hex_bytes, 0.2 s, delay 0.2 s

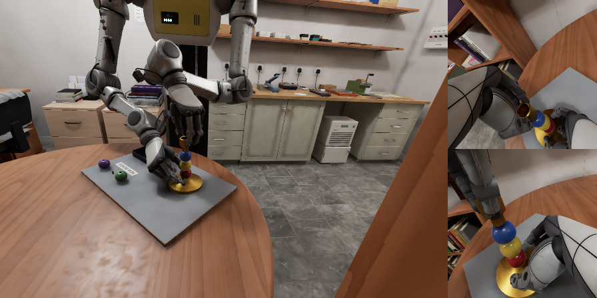R -103 349 527, 75 66 -4, -8 3 -100, 27, tips 14 20 134, 17 80 136, 7 47 78, -11 44 69. L -94 228 529, 0 100 0, -72 0 69, 21, tips 15 -31 134, 25 -70 135, 7 -67 135, -11 -47 60. Base. Camera 392, 3 43 90, 100 -6 0

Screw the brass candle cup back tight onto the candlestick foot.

8028007FC800800800C1C8007F48018008008008007FF80F8008008008037FB8138027FD889EFC800800800800800800800800800800800800800800800
